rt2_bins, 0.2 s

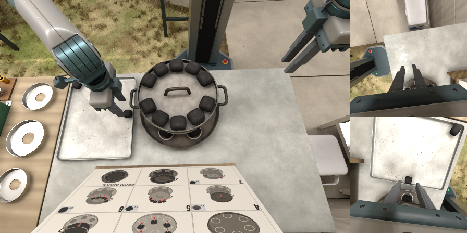R 581 -411 890, -1 0 -100, -100 -5 1, 50. L 527 115 1025, 0 0 -100, 100 -1 0, 27. Camera 823 -205 1426, -34 -2 -94, 2 100 -3

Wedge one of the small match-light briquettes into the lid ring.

0 128 128 117 128 128 125 155 128 128 128 128 128 128 202
